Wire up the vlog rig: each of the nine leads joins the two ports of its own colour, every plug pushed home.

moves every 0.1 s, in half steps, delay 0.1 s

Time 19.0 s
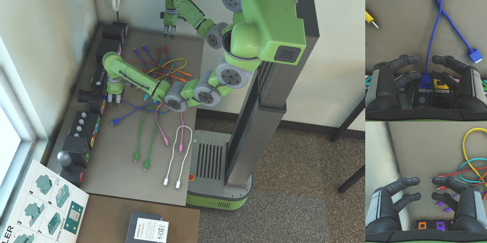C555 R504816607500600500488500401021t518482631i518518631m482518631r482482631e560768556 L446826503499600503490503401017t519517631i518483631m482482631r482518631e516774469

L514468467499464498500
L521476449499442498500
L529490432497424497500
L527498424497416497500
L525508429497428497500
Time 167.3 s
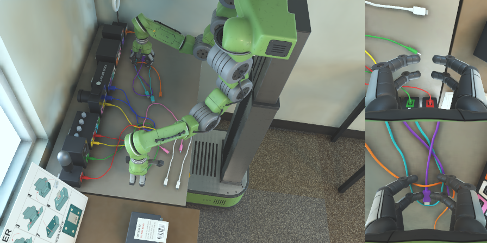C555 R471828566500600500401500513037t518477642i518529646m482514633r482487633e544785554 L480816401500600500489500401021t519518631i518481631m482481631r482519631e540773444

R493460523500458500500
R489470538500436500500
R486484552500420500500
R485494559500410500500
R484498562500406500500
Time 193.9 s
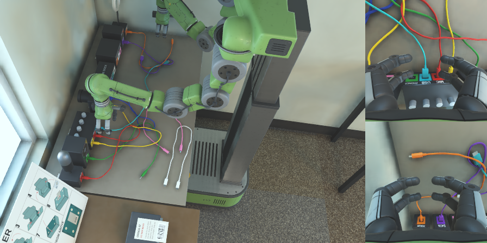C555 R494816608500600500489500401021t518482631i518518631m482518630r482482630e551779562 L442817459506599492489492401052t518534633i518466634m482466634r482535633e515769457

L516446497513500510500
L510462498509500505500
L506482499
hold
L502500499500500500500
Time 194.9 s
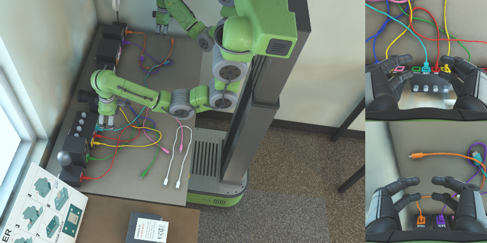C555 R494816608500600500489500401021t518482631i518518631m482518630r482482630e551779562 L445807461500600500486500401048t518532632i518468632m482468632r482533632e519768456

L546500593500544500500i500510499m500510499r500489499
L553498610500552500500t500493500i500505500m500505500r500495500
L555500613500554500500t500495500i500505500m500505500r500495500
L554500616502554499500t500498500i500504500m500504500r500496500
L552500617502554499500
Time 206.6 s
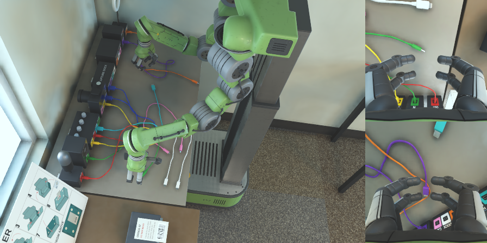C555 R475823555500600500423500437017t518483631i518517631m482516631r482484631e548784552 L479816402499600501488500401040t518528631i518472631m482472630r482528630e541772445

hold
L503500501
L501500502500500500500
hold
R503500501
R503504503495502502500
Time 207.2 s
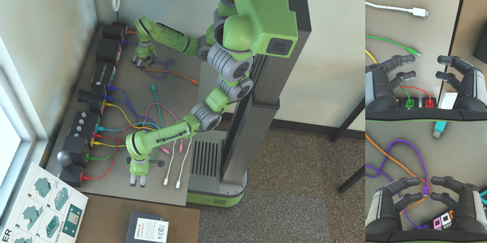C555 R475823555500600500423500437017t518483631i518517631m482516631r482484631e548784552 L480816401500600500489500401040t518528631i518472631m482472630r482528630e541772445

R502510505488502503500
R503516507483504506500
R503520507479506507500
R504520505483506506500
R503520501489504505500
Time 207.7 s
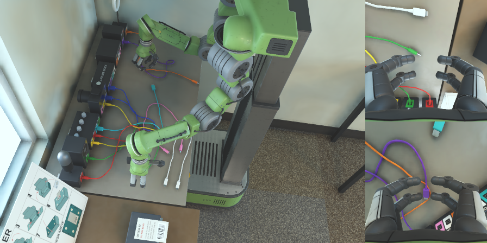C555 R475827555496599488421489440017t518483631i518517631m482516631r482484631e552785553 L480816401500600500489500401040t518528631i518472631m482472630r482528630e541772445

R501524497 L502498499
R500528496
R500524496
R501516497
hold
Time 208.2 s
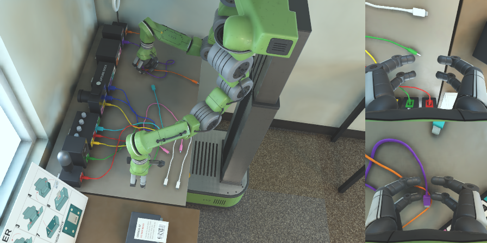C555 R475833555494599485420486441017t518483631i518517631m482516631r482484631e553786553 L480816400500600500489500401040t518528631i518472631m482472630r482528630e541772445

hold
hold
R501500502t500505500i500495500m500495500r500505500
hold
Rt500505500i500495500m500495500r500505500
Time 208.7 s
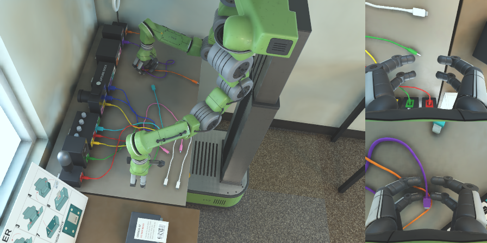C555 R475833555494599485420486441011t518487631i518514631m482513631r482487631e553786553 L480816400500600500489500401040t518528631i518472631m482472630r482528630e541772445

Rt500504500i500495500m500495500r500505500
Rt500503500i500495500m500495500r500505500
Rt500503500i500495500m500495500r500505500
Rt500504500i500495500m500497500r500503500
Rt500504500i500495500m500500499r500500499
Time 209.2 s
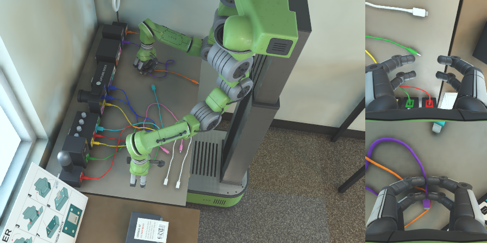C555 R475833555494599485420486441000t518492631i518507631m482508632r482492632e553786553 L480816400500600500489500401040t518528631i518472631m482472630r482528630e541772445

Rt500505500i500495500
Rt500505499i500494499
Rt500502498i500497498m500499499r500502499
Rt500505495i500491494m500493497r500507497
Rt500506494i500490493m500492496r500508496
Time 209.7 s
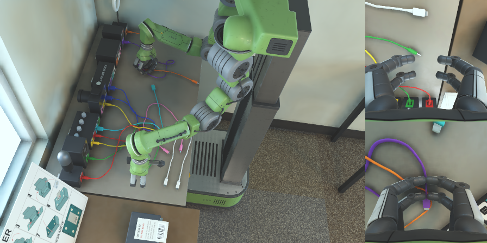C555 R475833555494599485420486441000t518493632i518506632m482509631r482492631e553786553 L480816400500600500489500401040t518528631i518472631m482472630r482528630e541772445

Rt500507495m500491496r500509496
Rt500508495i500489493m500490495r500509495
Rm500490494r500510494
Rt500509494i500488492m500489493r500511493
Ri500487491m500488493
Rt500510493i500486490m500488492r500512492
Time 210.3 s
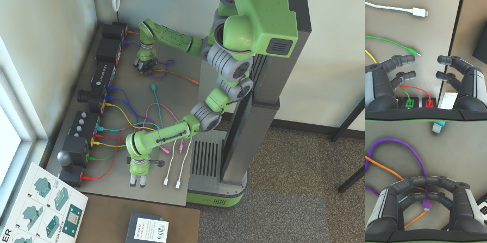C555 R475833555494599485420486441000t518493632i518506632m482508631r482492631e553786553 L480816400500600500489500401040t518528631i518472631m482472630r482528630e541772445

Ri500485490m500487492r500513492
Rt500511492m500486491r500514491
Ri500484489
Rt500512492i500483488m500485490r500515490
Rt500512491i500482487m500484489r500516489
R501496502t500513491m500483489r500517489
R501490502t500513490i500481486m500482488r500517488
R501482502i500480485m500482487r500518487
R502472499t500514489m500481486r500519487
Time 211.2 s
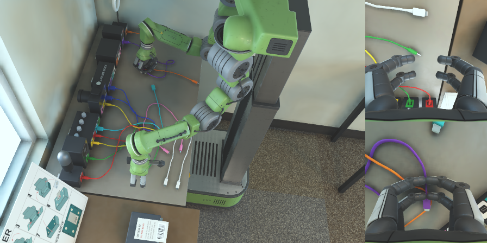C555 R474832555494599485420486441000t518493632i518506632m482508631r482492631e553785553 L480816400500600500489500401040t518528631i518472631m482472630r482528630e541772445

R502470499t500515489i500479484m500480486
R502476499t500515488i500478483m500480485r500520486
R503486501t500516488m500479485r500521485
Rt500516487i500477482m500478484r500521484
R501498502i500476481m500478483r500522484
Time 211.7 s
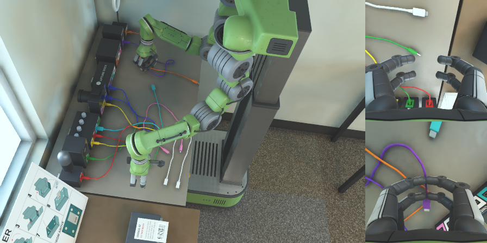C555 R475827555494599485420486441000t518493632i518506632m482508631r482492631e552785553 L480816400500600500489500401040t518528631i518472631m482472630r482528630e541772445

Rt500517486i500475480m500477482r500523483
Rr500523482
Rt500518485i500474478m500476481r500524481
Rr500525481
R502498499t500519485i500473477m500475480r500525480
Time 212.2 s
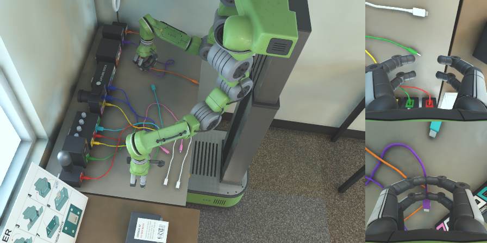C555 R474827555494599485420486441000t518494632i518506632m482508631r482492631e552785553 L480816400500600500489500401040t518528631i518472631m482472630r482528630e541772445

R502492499t500519484m500474479r500526479
R502486499500498500500i500472475m500474478
R498474495500494500500t500520483i500471475m500473478r500527478
R492464486502488499500i500471474m500473477r500528477
R480466465506468499500t500521482i500470473m500472476r500528476
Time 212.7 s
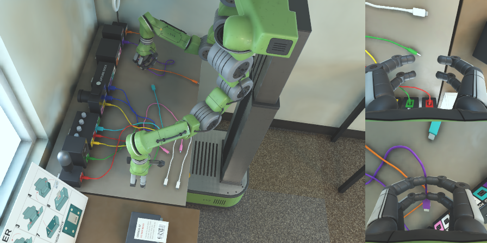C555 R474822554495599485423487438000t518494632i518506632m482508631r482492631e549784553 L480816400500600500489500401040t518528631i518472631m482472630r482528630e541772445

R468478442509448500500i500470472r500529475
R454490422512430501500t500522481i500469472m500471475
R446498414512422503500i500469471r500530474
R447506416512428503500t500522480i500468470m500470473r500530473
R452512423509438505500t500523479i500467469r500531472
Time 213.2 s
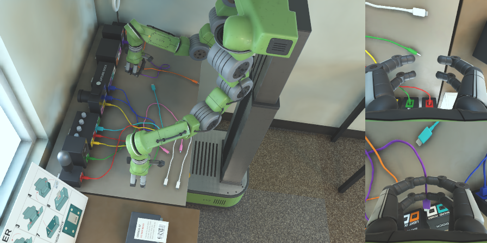C555 R462820535500600494469495405000t518494632i518506632m482508631r482492631e535780548 L480816400500600500489500401040t518528631i518472631m482472630r482528630e541772445

R466524443504458505500i500467468m500469472r500531471
R480536465502478504500t500523478i500467467m500469471r500532470
R492536486t500524478m500468471
R499528498
R502514504
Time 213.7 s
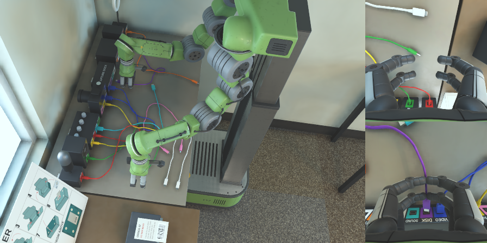C555 R456828526500600497489497401000t518494632i518506632m482508631r482492631e531779544 L480816400500600500489500401040t518528631i518472631m482472630r482528630e541772445

Ri500466467
hold
R503500501
R503500501500500500500
R496498502506500493500
R487496501512500484500
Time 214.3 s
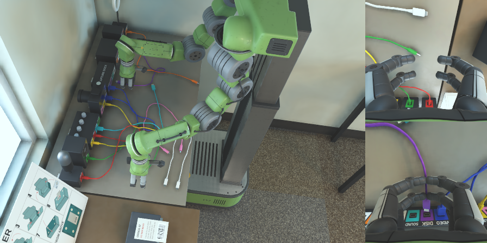C555 R457829527500600497489497401000t518494632i518506632m482508631r482492631e530779544 L480816400500600500489500401040t518528631i518472631m482472630r482528630e541772445

R481496502514500478500
R480496500513500481500
R483496501509500490500
R488496503505500496500
R489498505
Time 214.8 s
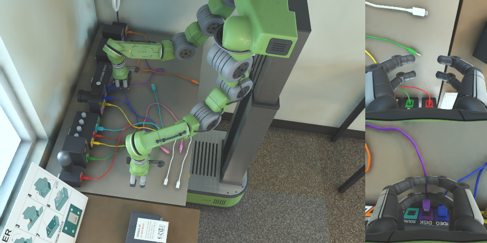C555 R452828527514599507489508401000t518494632i518506632m482508631r482492631e519773541 L480816400500600500489500401040t518528631i518472631m482472630r482528630e541772445

R486498504
R488498503
R488498503
R486496502
R481496502
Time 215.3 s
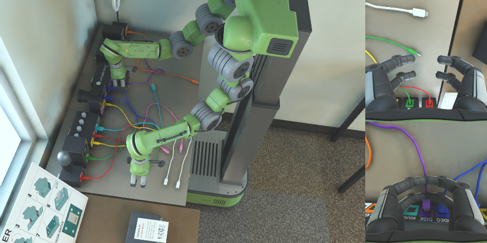C555 R450828527514599507489509401000t518494632i518506632m482507631r482492631e516771540 L481816400499600500489500401040t518528631i518472631m482472630r482528630e541772445

R477494503m500468470
R479496503
R484496503
R484496503
hold
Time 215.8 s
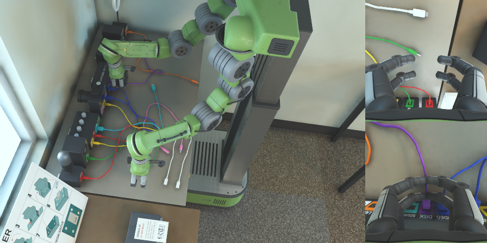C555 R449828528514599507490509401000t518494632i518506632m482507631r482492631e514770540 L481816400499600500489500401040t518528631i518472631m482472630r482528630e541772445

hold
R495498502t500522479i500468469m500470472r500531472
R503498501t500513488i500479482m500481484r500520484
R504498500t500498496i500499495m500499496r500502496
R506496499t500490498i500510498m500509499r500492499
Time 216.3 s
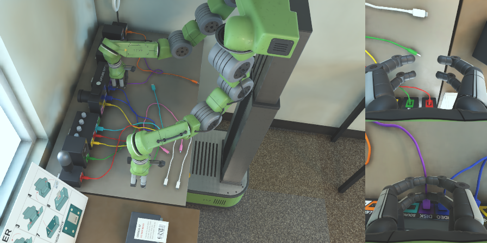C555 R449828528514599508490509401000t518493632i518506632m482507631r482492631e515770540 L480816400500600500489500401040t518528631i518472631m482472630r482528630e541772445

R511488500t500489499i500512499m500511500r500490500
R517480499498502501500m500511501r500490501
R519468498498508501500t500497501i500505501m500505501r500496501
R520460495499518503500t500501500m500501500
R542466490500542504500i500499500m500499500r500501500
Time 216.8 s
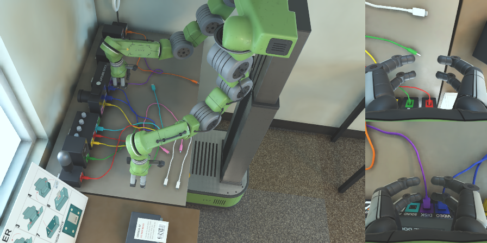C555 R451824527513599507487508401019t518482631i518517630m482518630r482482630e517772541 L480816400500600500489500401040t518528631i518472631m482472630r482528630e541772445

R570480486499564507500t500501500
R593492483498582510500m500499500
R603498480499592512500
R607506479500596511500
R602514483502592510500
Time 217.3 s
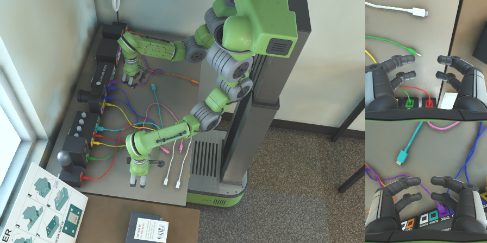C555 R471819522505600499429503430017t518484631i518516630m482517630r482483630e540782544 L480816400500600500489500401040t518528631i518472631m482472630r482528630e541772445

R590526486503576507500
R574534489502556504500
R548532494501532502500
R525522498
R509510500
